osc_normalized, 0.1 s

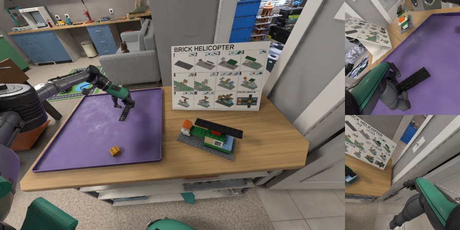R 390 -303 357, 0 0 -100, 100 -1 0, 96, tips 15 -12 123, 21 106 124, 4 106 125, -13 107 122, -28 104 102. L 547 483 17, -1 0 -100, -28 96 1, 27, tips 16 -18 107, 16 -76 108, 7 -43 74, -10 -41 66, -21 -39 60. Base. Camera 180 32 459, 63 30 -71, 36 -93 -8

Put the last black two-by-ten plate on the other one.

[0.000, 0.000, 0.000, 0.000, 0.000, 0.000, -1.00, 0.000, 0.000, 0.000, 0.000, 0.000, 0.000, 0.000, 0.000, 0.000, 0.000, 0.000, 0.000, 0.000, 0.000, 0.000, 0.001, 0.000, -0.031, 0.000, 0.000, 0.000, 0.44, 0.000, 0.000, 0.000, 0.000, 0.000, 0.000, 0.000, 0.000, 0.000, 0.000, 0.000, 0.000, 0.000, 0.000, 0.000, 0.000, 0.000, 0.000]
